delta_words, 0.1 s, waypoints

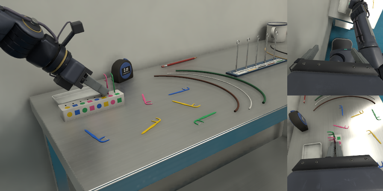R -121 244 634, 61 71 36, 51 0 -86, 5. L -461 -87 538, 13 99 11, 65 0 -76, 110. Camera 1089, -2 39 92, 100 6 0

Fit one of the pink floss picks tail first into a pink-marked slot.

R down 1 tipaway 0 open 11 L right 0 tipaway 0
